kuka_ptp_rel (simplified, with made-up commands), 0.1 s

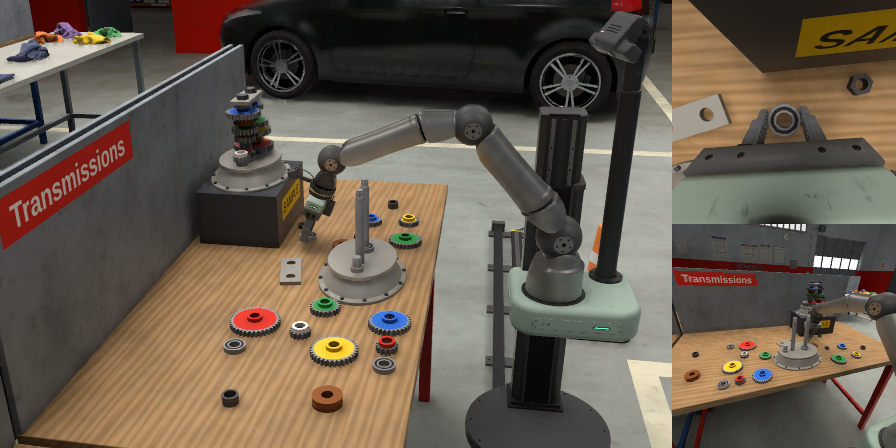R joints 82 33 -5 79 1 48 5, 81 -661 38, -1 -34 -94, -100 3 0, 45. Torso joints 318. Camera 1920 -252 863, -91 -16 -39, -17 99 -2

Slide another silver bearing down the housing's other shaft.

PTP_REL {A1 -0.84, A2 -1.48, A3 -0.20, A4 -0.51, A5 -0.29, A6 2.04, A7 0.75}
GRIP(35.1)
